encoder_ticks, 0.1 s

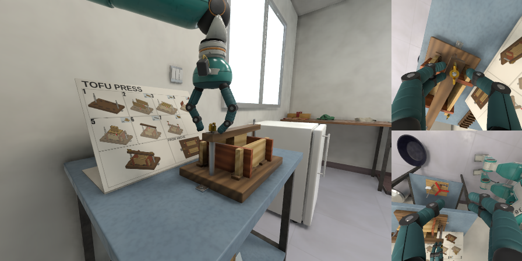R joints 109 86 -69 122 -64 80 62, 405 -188 179, -3 25 -97, -100 1 3, 44, tips 0 -31 145, 12 30 146, -12 30 146. L joints 130 64 -101 98 -69 78 150, 520 172 148, 2 1 -100, -8 100 1, 37, tips 0 26 145, 12 -28 146, -12 -28 147. Torso joints 419. Base. Head 27 9. Camera 184 42 190, 88 45 -15, 45 -89 0
3286,3027,1259,3439,1316,2957,2755,44,0,-31,145,12,30,146,-12,30,146,3521,2775,901,3158,1259,2936,3759,37,0,26,145,12,-28,146,-12,-28,147,419,0,0,2048,2352,2146

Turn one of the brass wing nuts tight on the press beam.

3286,3027,1259,3438,1316,2956,2754,44,0,-31,145,12,29,146,-12,30,146,3522,2764,905,3144,1266,2941,3751,37,0,28,145,12,-27,146,-12,-27,147,419,0,0,2048,2352,2146
